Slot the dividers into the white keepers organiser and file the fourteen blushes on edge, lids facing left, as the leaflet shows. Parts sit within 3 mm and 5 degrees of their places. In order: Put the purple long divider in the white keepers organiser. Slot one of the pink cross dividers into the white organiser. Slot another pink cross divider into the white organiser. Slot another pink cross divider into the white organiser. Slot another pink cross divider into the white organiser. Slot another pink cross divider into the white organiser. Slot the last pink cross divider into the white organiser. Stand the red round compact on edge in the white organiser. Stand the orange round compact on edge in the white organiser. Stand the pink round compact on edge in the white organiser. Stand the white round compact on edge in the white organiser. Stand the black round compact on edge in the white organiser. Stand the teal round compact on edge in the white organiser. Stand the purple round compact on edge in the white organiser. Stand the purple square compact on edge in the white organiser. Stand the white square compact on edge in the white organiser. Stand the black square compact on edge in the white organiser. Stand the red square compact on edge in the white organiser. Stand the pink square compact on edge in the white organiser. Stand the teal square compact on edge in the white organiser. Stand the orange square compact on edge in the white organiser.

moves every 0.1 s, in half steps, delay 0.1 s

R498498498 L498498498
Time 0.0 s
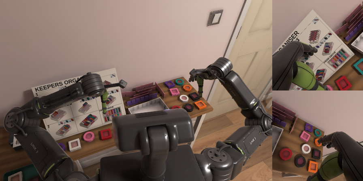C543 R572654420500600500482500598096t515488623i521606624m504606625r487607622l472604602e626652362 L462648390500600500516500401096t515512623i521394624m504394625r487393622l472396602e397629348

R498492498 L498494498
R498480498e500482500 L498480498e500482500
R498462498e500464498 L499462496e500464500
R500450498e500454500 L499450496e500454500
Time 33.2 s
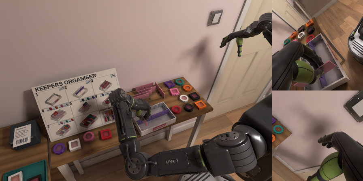C543 R632635480500600499445501583096t515488623i521606624m504606625r487607622l472604602e704634448 L508686397509600501409509459000t515460624i523446625m506446625r489458556l478458551e502660322

L500508498
L500506500
L500506500
L502506500504500501500
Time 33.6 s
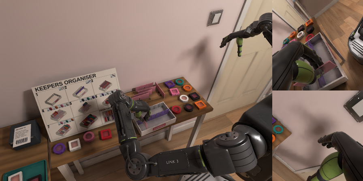C543 R632635479500600499445501583096t515488623i521606624m504606625r487607622l472604602e704634448 L507688397510599501409509459000t515460624i523446625m506446625r489458556l478458551e502661322

L503506496508500503500
L503506494508500503500
L503506494508500503500
L501508496
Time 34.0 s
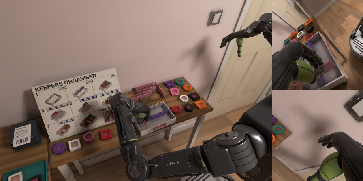C543 R632635479500600499445501583096t515488623i521606624m504606625r487607622l472604602e704634448 L508690397509600505409510460000t516460624i523446625m506446625r489458556l478458551e503662320

L501508496
L500508498
L500510498
L502510498
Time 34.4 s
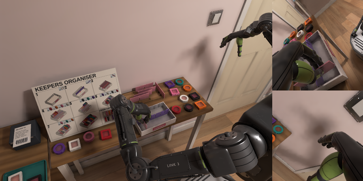C543 R632635479500600499445501583096t515488623i521606624m504606625r487607622l472604602e704634448 L508692396508599507409510460000t516460624i523446625m506446625r489458556l478458551e503663318

L502510498
L500510498
L500510498
L500508498
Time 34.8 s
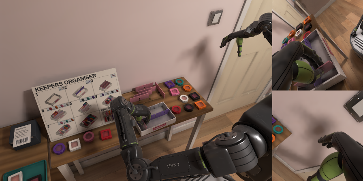C543 R632635479500600499445501583096t515488623i521606624m504606625r487607622l472604602e704634448 L508695396508599507409510460000t516460624i523446625m506446625r489458556l478458551e503664318

L500506498
L500504498
hold
Lt500491497i499504499r500499500
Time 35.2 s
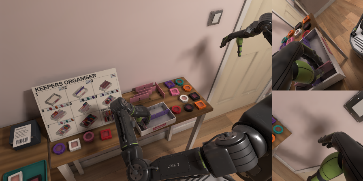C543 R632635479500600499445501583096t515488623i521606624m504606625r487607622l472604602e704634448 L508697396508599507409510460000t516460624i523446625m506446625r489458556l478458551e504665318

hold
hold
Lt500496499i500502499m500503499
Lt501500500i500500499m500501500r500501500
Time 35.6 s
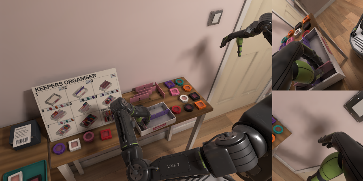C543 R632635479500600499445501583096t515488623i521606624m504606625r487607622l472604602e704634448 L508697396508599507409510460000t515460624i523446625m506446625r490457556l478458551e504665318

Lt500502500i500498500m500498500
Lt500504500i500496500m500496500
Lt500503500
Lm500496500r500500501l500501501
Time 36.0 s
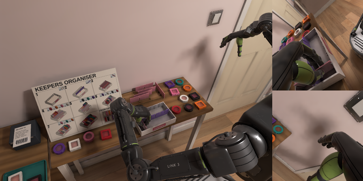C543 R632635479500600499445501583096t515488623i521606624m504606625r487607622l472604602e704634448 L508697396508599507409510460005t515463624i524443625m506443625r490458556l478458551e504665318

Lt500501500i500498500r500502503l500500503
L502498500t500501500r500501506l500501504
L502496500t500502500r500501504l501503504
L500490498r500500503l501502504
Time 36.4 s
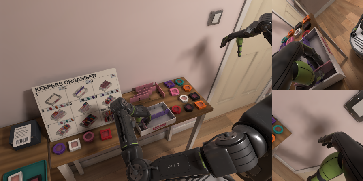C543 R632635479500600499445501583096t515488623i521606624m504606625r487607622l472604602e704634448 L508697396508599507409510460009t515465624i524441625m506440625r490459560l478459554e504665318

L502478502r500500502l501501504
L503462510500498500500r500500502
L507462523500488500500t500498500m500501500r500500503
L511476536498474500500t500494499i499502500m500503499r500500501l500500499
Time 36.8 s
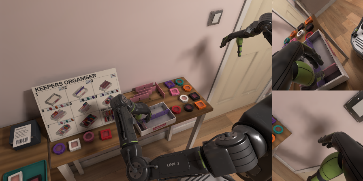C543 R632635479500600499445501583096t515488623i521606624m504606625r487607622l472604602e704634448 L508691398508599507410510458011t515466624i524440625m506440625r490460563l479461559e503663319

L514490546498468502500t500499500i499500500m500501500r500500502l500500501
L515494554498464502500t500502500i500500501m500499500
L515496556498464502500t500503501i501500500e503502523
L515496556500464500500i501500500m500499500e503500525
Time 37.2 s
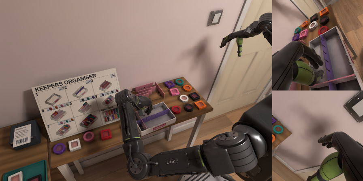C543 R632635480500600499445501583096t515488623i521606624m504606625r487607622l472604602e704634448 L511689409506600506423508437009t515465624i523441626m506441625r490460566l478461560e504664324

L512494558500464500500
L515496556500464502500
L515496556500464502500t500497499i500501500m500501500
L515496556500464500500t500499500
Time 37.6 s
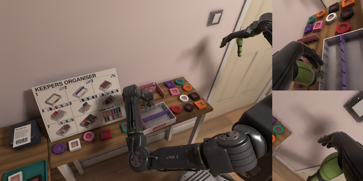C543 R632635480500600499445501583096t515488623i521606624m504606625r487607622l472604602e705634448 L513689422504600506442507419010t515466624i524441625m506441625r490460566l478461560e505664330

L515494556500464502500
L515496556498466502500
L514496558498466500500
L513494556500464502500
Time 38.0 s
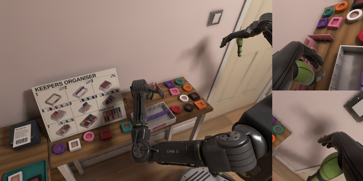C543 R632635480500600499445501583096t515488623i521606624m504606625r487607622l472604602e705634448 L517688435502600504466505406008t515465624i524442625m506442625r490460566l478461560e507665338

L513494556500464502500
L515494556500464502500
L515496556498464502500
L513496556498464502500
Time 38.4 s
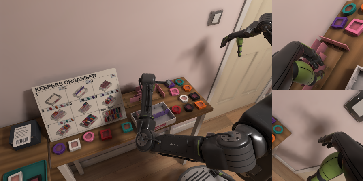C543 R632635480500600499445501583096t515488623i521606624m504606625r487607622l472604602e705634448 L519688448500600503493503400008t515465624i524442625m506442625r490460566l478461560e511665349

L512496558500464500500
L513496556500464500500
L513494554498466502500
L513494552498466502500
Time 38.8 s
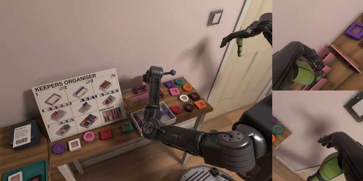C543 R632635480500600499445501583096t515488623i521606624m504606625r487607622l472604602e705634448 L522687461500600501520501402008t515465624i524442625m506442625r490460566l478461560e518663362

L510494544500472502500
L506496527500482502500
L502498512500490502500
hold
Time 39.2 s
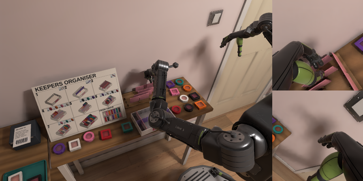C543 R632635480500600499445501583096t515488623i521606624m504606625r487607622l472604602e705634448 L524687470499600500537500407008t515465624i524442625m506442625r490460566l478461560e525659372

hold
hold
hold
L499504496508500501500
L499512496514500504500
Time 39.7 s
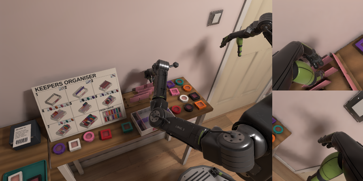C543 R632635480500600499445501583096t515488623i521606624m504606625r487607622l472604602e705634448 L524687470498600500538501407008t515465624i524442625m506442625r490460566l478461560e526659373

L499522492523500507500
L501528490529500510500
L501532490527502510500
L501530492521502507500
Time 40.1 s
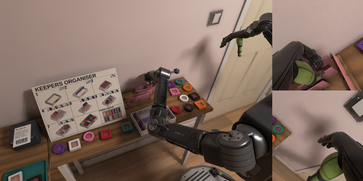C543 R632635480500600499445501583096t515488623i521606624m504606625r487607622l472604602e705634448 L524691469493599516537517409008t515465624i524442625m506442625r490460566l478461560e524667366

L501526494512500504500
L500522498
L500516498502500500500
L500510498
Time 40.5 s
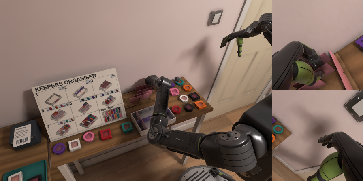C543 R632635480500600499445501583096t515488623i521606624m504606625r487607622l472604602e705634448 L524697469490596525536527411008t515465624i524442625m506442625r490460566l478461560e524673360

hold
hold
Lt500495500i500504500m500505500
hold
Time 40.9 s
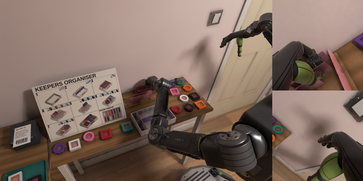C543 R632635480500600499445501583096t515488623i521606624m504606625r487607622l472604602e705634448 L524699469490596526536528411008t515465624i524442625m506442625r490460566l478461560e525674360

Lt500495500i500505500m500505500
Lt499500500i500505500
Lt500496498i499501499
Lt501491497i499502498m500503498r500500498l501500498
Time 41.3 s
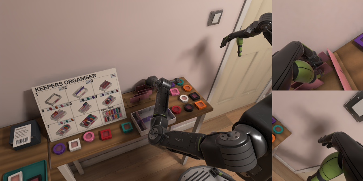C543 R632635480500600499445501583096t515488623i521606624m504606625r487607622l472604602e705634448 L524699469490596526536528411001t515462625i524447626m506446626r490460566l478461560e525674360

Lt501486495i499503498m499504497r500500497
Lt501488496l501500497
Li499505498r500500497l501500497
Li498506498m500505498r500500497
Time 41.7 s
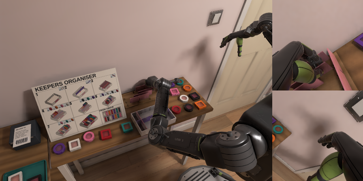C543 R632635480500600499445501583096t515488623i521606624m504606625r487607622l472604602e705634448 L524699469490596526536528411000t515460624i524445625m506446625r490460563l479461557e525674360

Ll501500498
Lr500500497l500500498
L499492496
L501484496r500499497l500500498
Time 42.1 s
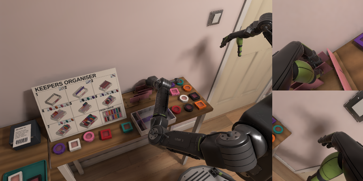C543 R632635480500600499445501583096t515488623i521606624m504606625r487607622l472604602e705634448 L524699469490596526536528411000t515460624i523446625m506446625r490460560l479461554e525674360

L501470496
L501458494e487480506
L499442490r500499498l500499499
L496438481498504500500
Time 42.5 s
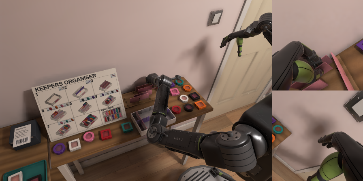C543 R632635480500600499445501583096t515488623i521606624m504606625r487607622l472604602e705634448 L524692468490596526536528411000t515460624i523446625m506446625r490459558l479461553e523672360

L494454469496516501500
L494478457494528501500r499498499l500499499
L493492447494534501500
L492496440494536503500
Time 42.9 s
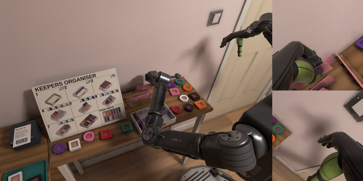C543 R632635480500600499445501583096t515488623i521606624m504606625r487607622l472604602e705634448 L523684461492597524522525406000t515460624i523446625m506446625r490457556l478459551e517668357

L490496440494536503500
L492496440494536501500
L492498440492536501500
L492498440492536501500
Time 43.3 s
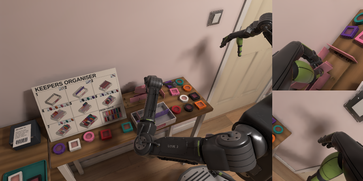C543 R632635480500600499445501583096t515488623i521606624m504606625r487607622l472604602e705634448 L522684449496598521496521402000t515460624i523446625m506446625r490457556l478459551e509665345

L492496440492536501500
L492498438494536501500
L492498438494536501500
L490498440492536501500
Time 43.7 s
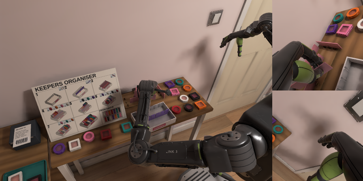C543 R632635480500600499445501583096t515488623i521606624m504606625r487607622l472604602e705634448 L520683436499599517469516406000t515460624i523446625m506446625r490457556l478459551e504662335

L490496440492536503500
L492496442492534503500
L493498443492534501500
L492498440492536501500
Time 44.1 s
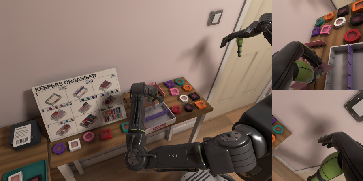C543 R632635480500600499445501583096t515488623i521606624m504606625r487607622l472604602e705634448 L518683423501599511445510417000t515460624i523446625m506446625r490457556l478459551e502659328

L492496440494536503500
L492496440494536503500
L494498441492534501500
L494498441492534501500
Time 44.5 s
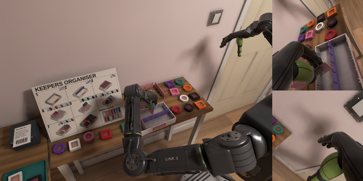C543 R632635479500600499445501583096t515488623i521606624m504606625r487607622l472604602e705634448 L517683410501600506425505435000t515460624i523446625m506446625r490457556l478459551e500656322

L493498445492534503500
L494496451494532503500
L495496461496522501500
L497498475496514499500
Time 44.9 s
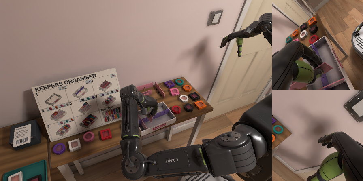C543 R632635480500600499445501583096t515488623i521606624m504606625r487607622l472604602e705634448 L515682399500600502411501454000t515460624i523446625m506446625r490457556l478459551e499654319

L500500488
L501498496t500490497i499505498l500499500
hold
hold
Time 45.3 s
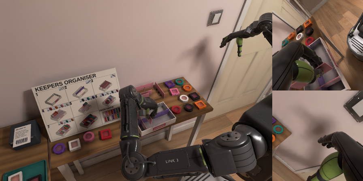C543 R632635480500600499445501583096t515488623i521606624m504606625r487607622l472604602e705634448 L515683396501600500409501458000t515460624i523446625m506446625r490457556l478458551e499654318

hold
L500500500
L500502500501500496500
L500506500501500492500
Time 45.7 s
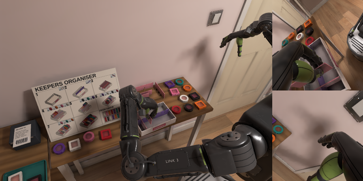C543 R632635479500600499445501583096t515488623i521606624m504606625r487607622l472604602e705634448 L515683397501600500409501458000t515460624i523446625m506446625r490457556l478458551e499654318

L502508500501502490500
L500508500501502490500
L500508500501500490500
L500508502502500488500
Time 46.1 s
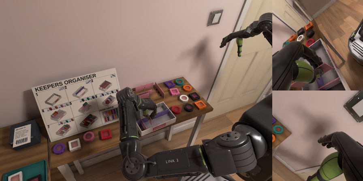C543 R632635480500600499445501583096t515488623i521606624m504606625r487607622l472604602e705634448 L515685397508600501409508459000t515460624i523446625m506446625r490457556l478458551e500655319

L500508502501502490500
L500508500501500490500
L502508498501500494500
L502508498
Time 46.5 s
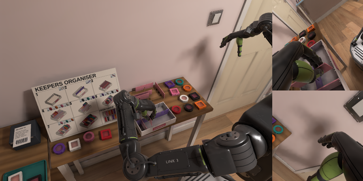C543 R632635480500600499445501583096t515488623i521606624m504606625r487607622l472604602e705634448 L515687397516599501410515459000t515460624i523446625m506446625r490457556l478458551e500657319

L502508498
L500510500
L500508500
L500506498504500501500t501490497i500504499m499506497
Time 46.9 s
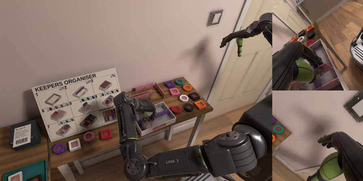C543 R632635479500600499445501583096t515488623i521606624m504606625r487607622l472604602e705634448 L515689398516599501410516460000t515460624i523446625m506446625r490457556l478458551e501658319

L500506498506500503500
L501508496508500503500
L501510496508500503500
L500494500496500499500
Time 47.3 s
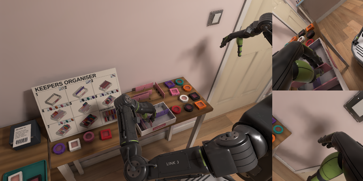C543 R632635479500600499445501583096t515488623i521606624m504606625r487607622l472604602e705634448 L516691397515599506410516460000t515460624i524446625m506446625r490457556l478458551e501659317

hold
L500494502
hold
hold
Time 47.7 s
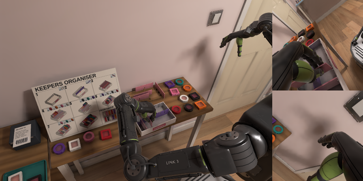C543 R632635480500600499445501583096t515488623i521606624m504606625r487607622l472604602e705634448 L516690397515599503410515460000t515460624i524446625m506446625r490457556l478458551e501659318

hold
L500496498
L502492498
L502486498
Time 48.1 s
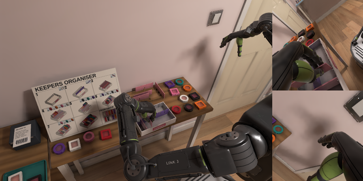C543 R632635480500600499445501583096t515488623i521606624m504606625r487607622l472604602e705634448 L515690397515599503410515460000t515460624i524446625m506446625r490457556l478458551e501659318

L500484498
hold
hold
hold
